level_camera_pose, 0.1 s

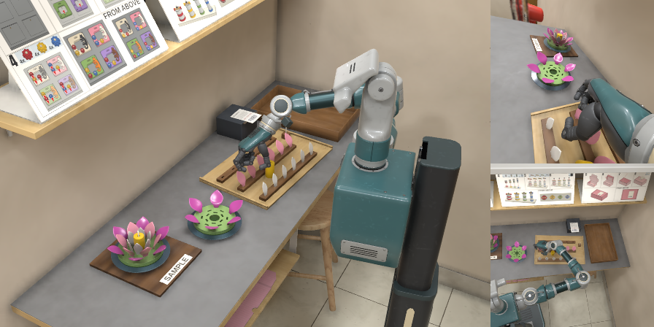R 22 1034 1490, 4 96 -29, -96 -5 -28, 25, tips 16 19 106, 16 75 107, 7 44 74, -10 40 66, -21 39 60. Base. Camera 1125, 0 56 83, 100 0 0
R506758623504596471404495472025t500500500i500500500m500500500r500500500l500500500 B500500500

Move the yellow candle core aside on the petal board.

R507758625499596473401495489025t500501500i500501500r500501500
